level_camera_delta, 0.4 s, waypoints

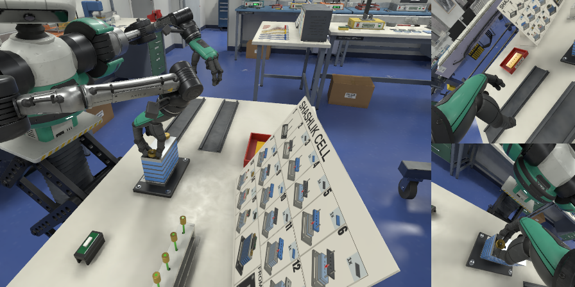R -163 376 546, 0 100 0, -92 0 39, 19, tips 15 29 125, 25 62 127, 6 63 126, -10 40 66, -22 39 60. L -39 314 912, 0 100 0, -84 0 55, 77, tips 15 -1 124, 24 -93 125, 7 -93 126, -10 -40 66, -22 -39 59. Base. Camera 496, 0 54 84, 100 0 0

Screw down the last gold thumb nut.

R500500500500528500483t502519494i497490496m500492496r500500497l501500497 L500500500500500500501t500501500i500500500m500500500r500500499l500500500 B500500500
